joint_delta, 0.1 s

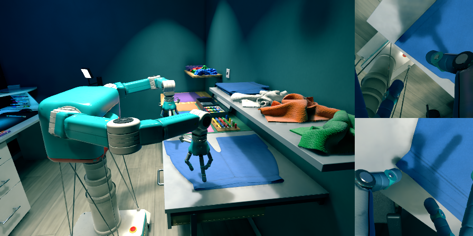R joints 84 55 -75 77 94 -87 35, 563 -285 846, -1 0 -100, 100 8 -1, 42, tips 0 -28 123, 94 0 111, 0 28 123, -94 0 111. L joints 91 49 -70 105 -83 93 79, 442 139 905, -1 1 -100, 100 8 -1, 43, tips 0 28 123, 95 0 110, 0 -28 123, -95 0 110. Torso joints 333. Base. Camera 469 -940 1298, 2 94 -33, 100 -3 -3

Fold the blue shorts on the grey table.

R482491497492487521502501t500500500i503500497m500501501r497500497 L459494477525456464516501t500500500i501500499m500500500r499500499
